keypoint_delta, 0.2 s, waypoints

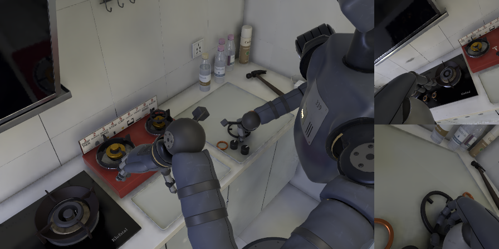R 212 1026 1030, 0 100 0, 1 0 100, 7, tips 18 31 106, 18 63 107, 6 43 69, -10 40 61, -21 40 55. L -100 590 462, 0 100 0, 88 0 -48, 96, tips 15 12 123, 21 -106 124, 4 -106 125, -13 -107 122, -28 -104 102. Base. Camera 1026, -2 67 74, 100 3 0

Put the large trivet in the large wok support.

R500501501501500506501500492t503525484i506475482m500500498r500500498l500500498 L500500500 B500500500
